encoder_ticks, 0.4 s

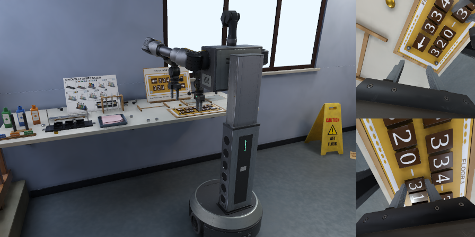R joints 86 -13 -117 97 -64 -7 -70, 373 55 25, 0 1 -100, 100 -3 0, 47. L joints 106 31 -126 122 -60 -2 99, 439 240 122, 0 0 -100, -97 -25 0, 57. Torso joints 805. Base. Camera -1359 971 646, 87 -37 -34, -39 -92 -1
3028,1902,721,3149,1315,1969,1256,47,3258,2406,611,3431,1371,2028,3179,57,805,0,0,2048

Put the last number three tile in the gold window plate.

3028,1897,719,3145,1311,1971,1258,57,3258,2406,611,3431,1371,2028,3179,57,805,0,0,2048
